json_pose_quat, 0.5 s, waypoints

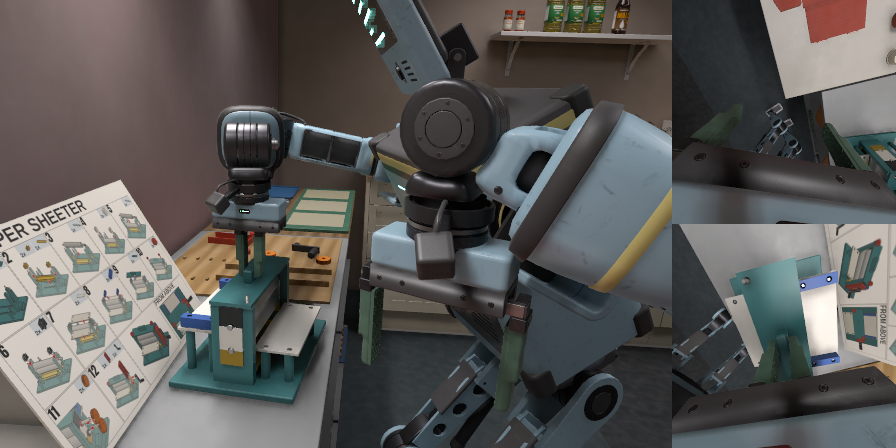R 457 -8 176, -1 -1 -100, 91 -40 0, 15. L 329 418 240, 0 0 -100, 70 -71 -1, 110. Base. Camera 506 747 471, -24 -93 -27, -97 24 3
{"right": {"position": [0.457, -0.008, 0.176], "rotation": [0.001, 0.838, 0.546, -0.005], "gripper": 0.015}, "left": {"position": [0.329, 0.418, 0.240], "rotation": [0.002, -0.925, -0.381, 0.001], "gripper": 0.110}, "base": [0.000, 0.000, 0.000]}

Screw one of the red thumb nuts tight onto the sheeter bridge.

{"right": {"position": [0.456, -0.008, 0.176], "gripper": 0.030}}
